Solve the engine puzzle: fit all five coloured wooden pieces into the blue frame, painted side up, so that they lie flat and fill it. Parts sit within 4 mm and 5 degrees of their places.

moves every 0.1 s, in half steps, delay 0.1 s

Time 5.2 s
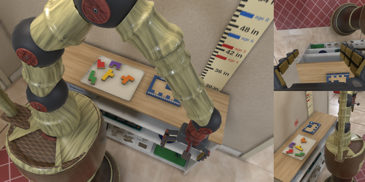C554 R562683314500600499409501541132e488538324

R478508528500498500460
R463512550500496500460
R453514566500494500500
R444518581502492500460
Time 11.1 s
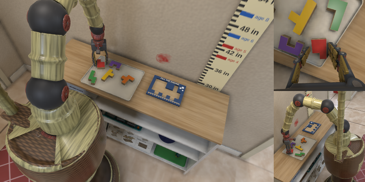C554 R458737482500600500401500487062e448575423

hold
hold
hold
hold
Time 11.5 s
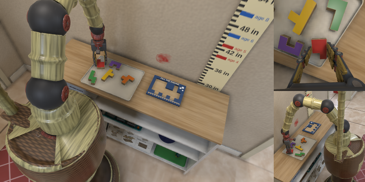C554 R458737483500600500401500487050e448575423

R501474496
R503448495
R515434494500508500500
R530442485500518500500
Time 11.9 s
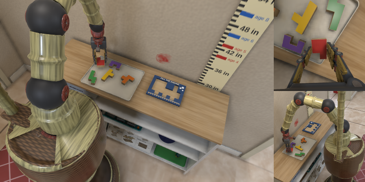C554 R459731482500600500401500487051e448571421

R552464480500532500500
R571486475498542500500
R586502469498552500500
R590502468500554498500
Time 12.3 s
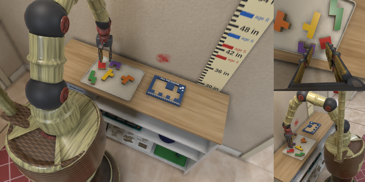C554 R473725478500600500401500517041e456565415

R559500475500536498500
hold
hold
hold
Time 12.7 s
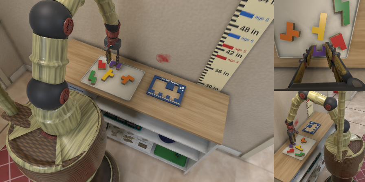C554 R480725475500600500405500533041e460565414

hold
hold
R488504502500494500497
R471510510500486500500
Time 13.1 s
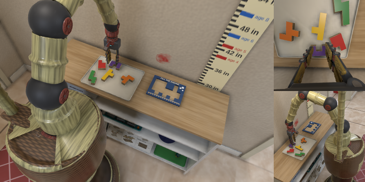C554 R479725475500600500405500531041e460565414

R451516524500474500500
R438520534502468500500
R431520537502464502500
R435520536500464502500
